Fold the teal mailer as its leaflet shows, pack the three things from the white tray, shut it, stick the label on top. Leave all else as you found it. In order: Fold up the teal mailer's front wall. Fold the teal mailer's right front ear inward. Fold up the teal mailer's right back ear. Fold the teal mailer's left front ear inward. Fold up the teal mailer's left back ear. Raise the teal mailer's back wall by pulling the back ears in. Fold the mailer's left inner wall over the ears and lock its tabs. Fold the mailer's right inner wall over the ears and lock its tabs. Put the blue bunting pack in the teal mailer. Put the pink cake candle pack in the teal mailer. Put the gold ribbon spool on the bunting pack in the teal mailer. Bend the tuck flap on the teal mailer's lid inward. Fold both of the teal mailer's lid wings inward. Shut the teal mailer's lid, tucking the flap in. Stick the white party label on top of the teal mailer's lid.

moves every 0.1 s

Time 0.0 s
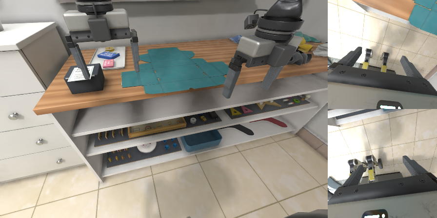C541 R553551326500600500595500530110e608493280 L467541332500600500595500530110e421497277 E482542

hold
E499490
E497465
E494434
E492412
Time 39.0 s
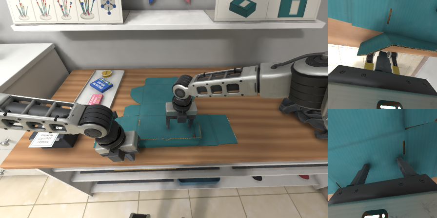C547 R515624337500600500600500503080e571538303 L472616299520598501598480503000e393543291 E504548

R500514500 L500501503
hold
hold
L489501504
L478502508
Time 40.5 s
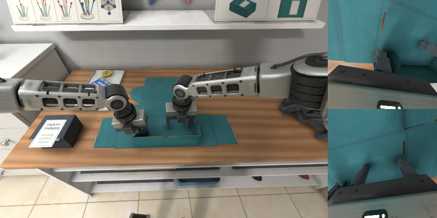C547 R515624337500600500600500503080e571538303 L478621323519598501598481503000e402544299 E504548

L525505483
L516504484
L508503490
L501502498
L493501508e496495499
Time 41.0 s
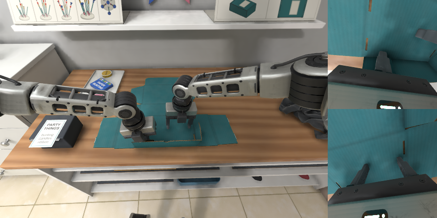C547 R515624337500600500600500503080e571538303 L483622318520598501598480503000e406546301 E504548

L483500516
L468498519
L457497517500500500512
L457495517500500501500
L464494522499500503520
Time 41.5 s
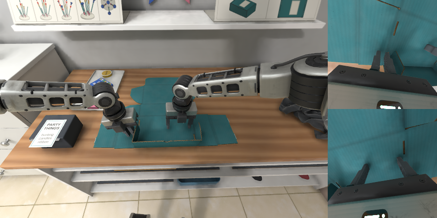C547 R515624337500600500600500503080e571538303 L465620327519598501598481503028e396542295 E504548

L475495537499500504500
L486498550500500505519e518495516
L491499555500500505500e526497521
L492499553500500505509e528499520
L494500541500500503500
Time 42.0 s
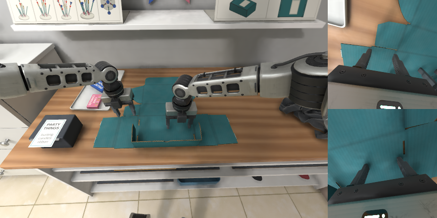C547 R515623337500600500600500503080e571538303 L458618352511599501599489503060e404540301 E504548

L496501527500500502500
L497502516500500502500
L498501510
hold
hold
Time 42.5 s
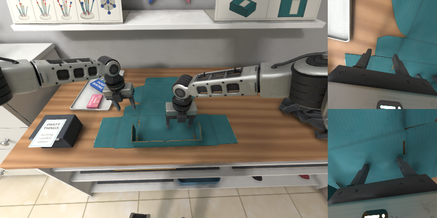C547 R515623337500600500600500503080e571538303 L457618358509600501600491502060e410541304 E504548

hold
hold
L500502502
L500503502
hold
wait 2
